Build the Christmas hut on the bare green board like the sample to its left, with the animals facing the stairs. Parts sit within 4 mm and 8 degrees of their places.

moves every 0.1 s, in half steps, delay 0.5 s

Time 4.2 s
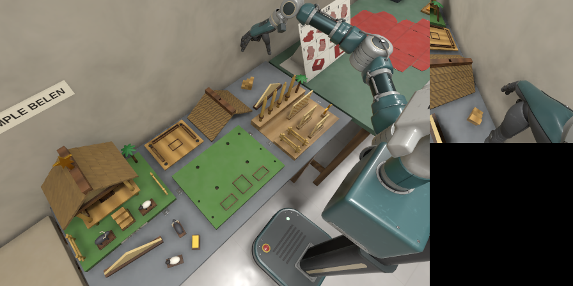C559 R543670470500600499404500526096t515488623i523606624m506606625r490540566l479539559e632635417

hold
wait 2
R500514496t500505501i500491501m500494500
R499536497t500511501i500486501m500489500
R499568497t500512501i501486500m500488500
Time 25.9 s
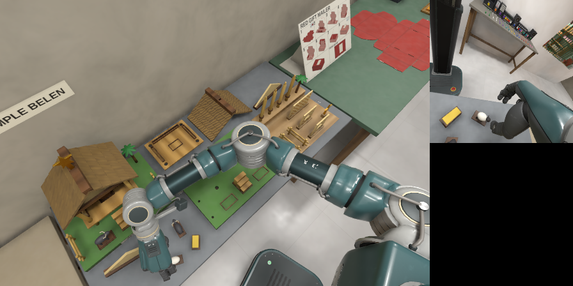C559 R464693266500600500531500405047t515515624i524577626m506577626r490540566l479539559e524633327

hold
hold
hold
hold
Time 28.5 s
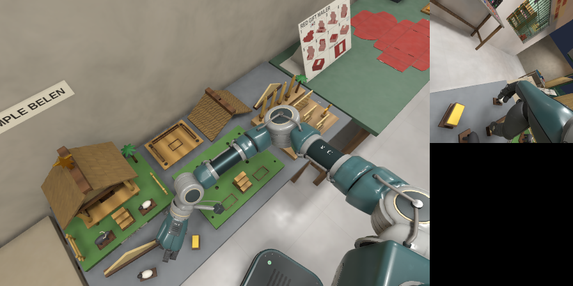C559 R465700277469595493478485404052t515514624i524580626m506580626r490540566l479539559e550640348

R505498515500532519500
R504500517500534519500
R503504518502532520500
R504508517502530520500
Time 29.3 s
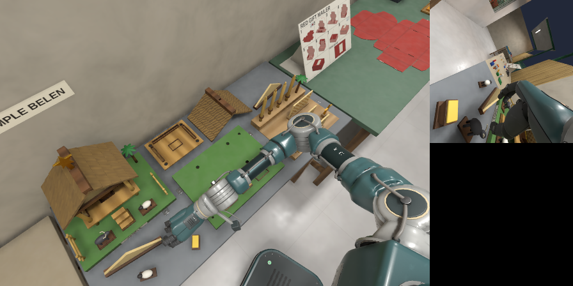C559 R466699286445583508443470424052t515514624i524580626m506580626r490540566l479539559e571656350

hold
R501506498
hold
hold
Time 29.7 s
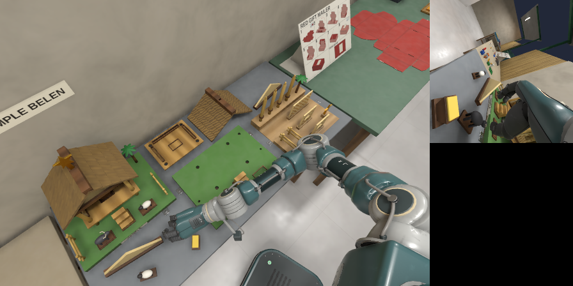C559 R466701290439577519433463435052t515514624i524580626m506580626r490540566l479539559e581671341

R499498497499500494500t500502500i500497500m500497500
R498498499496500488500t500505500
R496498500492500479500t500502500i500498500
R496502502490500470500
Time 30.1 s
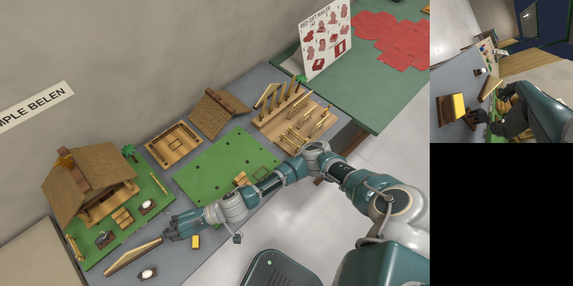C559 R466705290438576521432462437052t515514624i524580626m506580626r490540566l479539559e583674339

R494500501488500467500
R494502501489502465500
R494500501489502465500
R494500501486500465500
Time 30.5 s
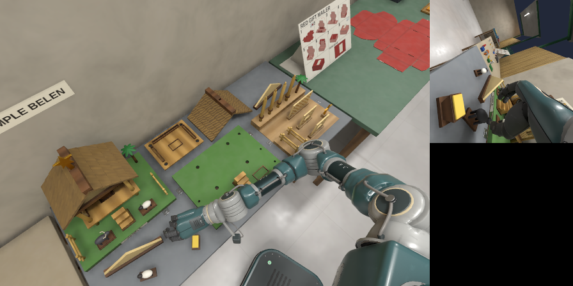C559 R466705290441578520431464438048t515515624i524578626m506578626r490540566l479539559e581673340

R494500501486500465500
R494502501486500465500e455462505
R496502500488500469500
R496502500493502474500
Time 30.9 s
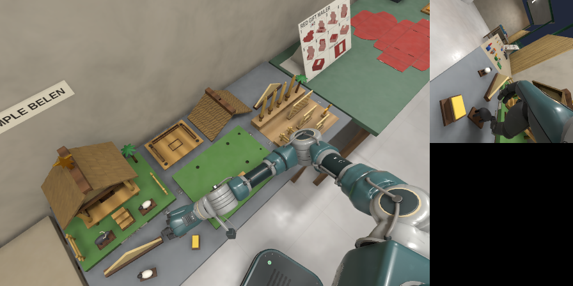C559 R466706291461591514424476440046t515516624i524578626m506577626r490540566l479539559e572664345

R497502498493500481500
R498500499496500488500
hold
hold
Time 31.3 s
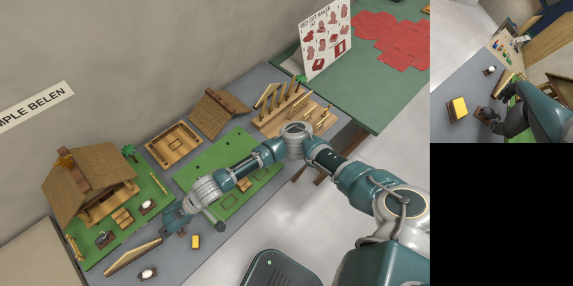C559 R466707291485599505420490441047t515516624i524578626m506577626r490540566l479539559e562656346

hold
hold
hold
hold
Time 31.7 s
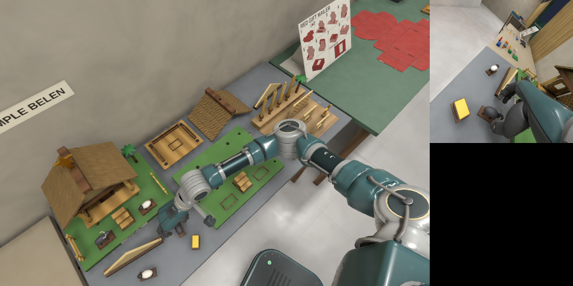C559 R465707292499600500419499442047t515516624i524578626m506577626r490540566l479539559e557654345

hold
R500512496t500505500i500494500m500494500
R500524496t500511500i500488500m500488500
R500536496t500511500i500487500m500487500
R499538497t500511500i500494500m500494500
R501530498498500499500t500504500i500494500m500495500
R501518498t500504500
R499508497t500501499i500497499m500498499
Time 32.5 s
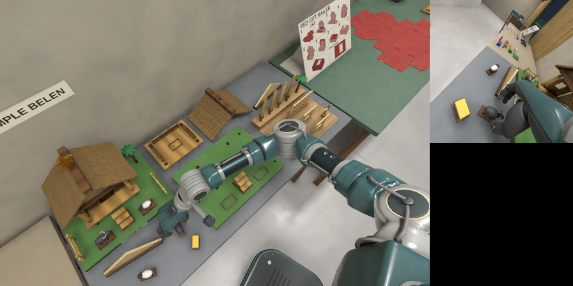C559 R465708291500600500419500442045t515517624i524577626m506576626r490540566l479539559e557654345

Rt500507498i499497499m500497498r500500498l500500499
Rt501512496i499496498m500495497r500500497l501500497
hold
Rt501511497i499494498m500495498r500500497l501501497
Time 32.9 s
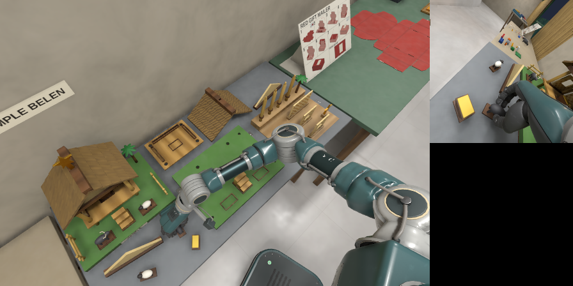C559 R465715291500600500419500442021t515529625i524565626m506565626r490540566l479539559e557657343

Rr500500497
Rl500500498
Rr500500497l500500498
hold
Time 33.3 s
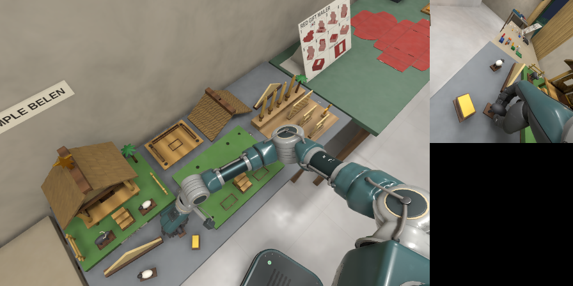C559 R465716291500600499419500442018t515530624i524563625m506563625r490540564l479539558e557658343

Rr500501497l500501498
Rl501499500
hold
hold
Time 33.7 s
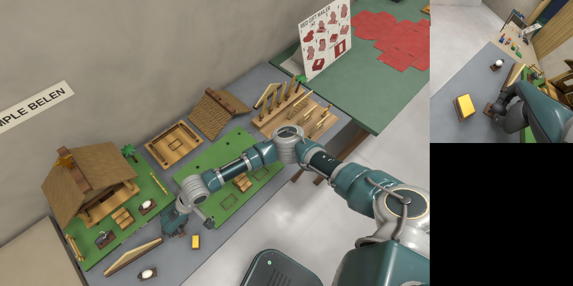C559 R465716291500600499419500442018t515531624i524563625m506563625r490540561l479540555e557658343

hold
Rl501499501
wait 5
R502490497
R502482497
R504468500501504503500
R511460505499510502500
R522462509499518502500
R534474514499528502500
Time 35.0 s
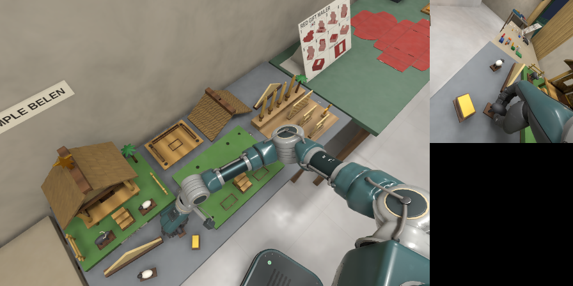C559 R465716291500600499419500442018t515531624i524563625m506563625r491541558l480538554e557658343

R541484518499534502500
R542490519496538502500
R543494517496538502500
R543494517498538503500
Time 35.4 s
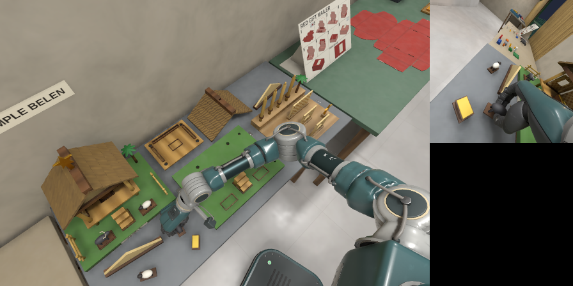C559 R466711292499600499417499445018t515531624i524563625m506563625r491541558l480538554e559656345

R543492517499538502500e549506509
R542492519499538502500
R542492519498538503500
R543494517498538503500
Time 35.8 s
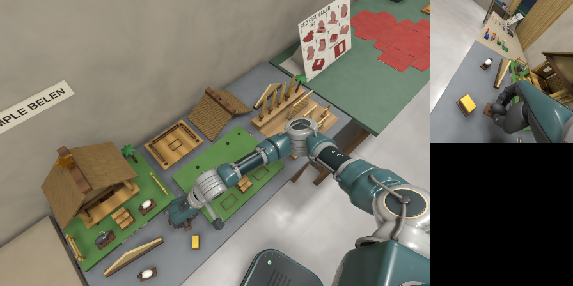C559 R474707296498600498406497465018t515531624i524563625m506563625r491541558l480538554e568656348

R543492517498538503500
R543492517498538503500
R542492519499538502500
R542492519499538502500
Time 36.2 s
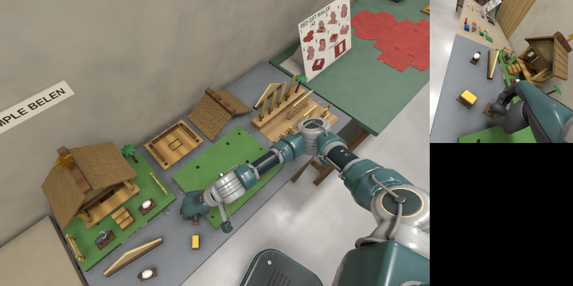C559 R482705300495600497400495492018t515531624i524563625m506563625r491541558l480538554e579658350

R543492517501538503500
R543494517500538504500
R543494517500538504500
R542494516501538503500e523500498
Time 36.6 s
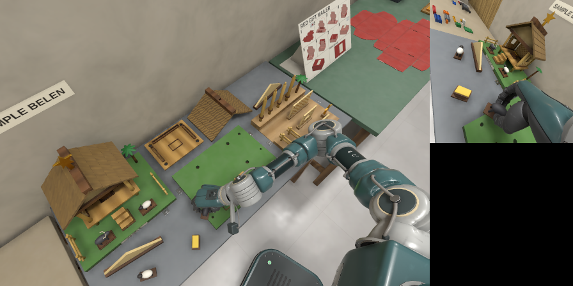C559 R491704305491600496402492520018t515531624i524563625m506563625r491541558l480538554e588661350

R540494515501536503500e518500497
R537500516501532503500
R530512512502526501500
R522524507502520501500
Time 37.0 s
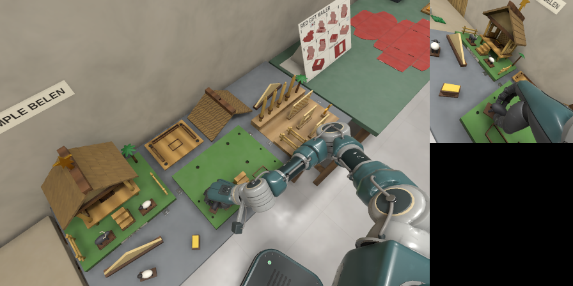C559 R500702310488599498412490546018t515531624i524563625m506563625r491541558l480538554e595663348

R512530500
R506526499
R501514498
hold
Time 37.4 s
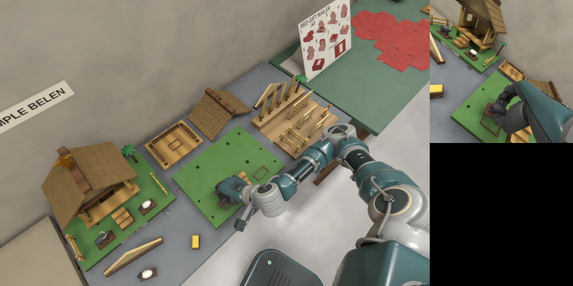C559 R508701314486599501427489567018t515531624i524563625m506563625r491541558l480538554e600663347

hold
hold
hold
hold
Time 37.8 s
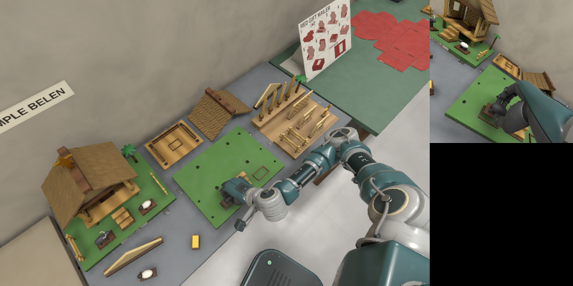C559 R511707315485599503433488573018t515531624i524563625m506563625r491541558l480538554e602666345

R499498497
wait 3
R499500497
R500506496502500501500
R500508496
R500508496502498501500
R499506497
R501506498
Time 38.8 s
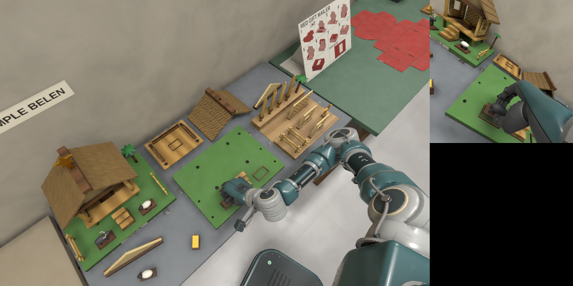C559 R511707315485599503433488573018t515531624i524563625m506563625r491541558l480538554e602666345

R504504498
R508502495
R509500496
R504504498499502494500
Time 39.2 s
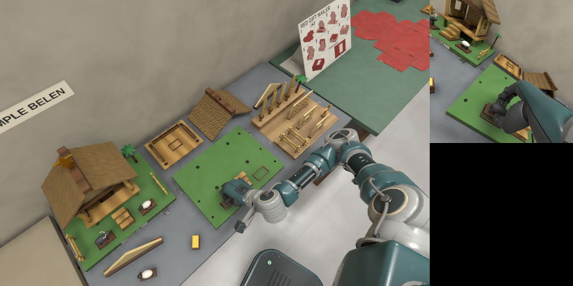C559 R511709315485599504433487573018t515531624i524563625m506563625r491541558l480538554e603666345

R497506501496502488500
R491508499496500483500
R490506501496500483500
R491506499495500485500
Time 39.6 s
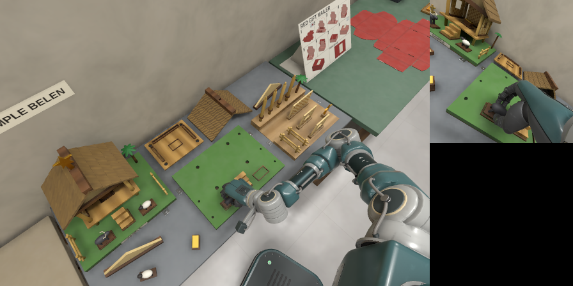C559 R512710315485599504432487573018t515531624i524563625m506563625r491541558l480538554e603666345

hold
R499500497499500497500
hold
R499498497
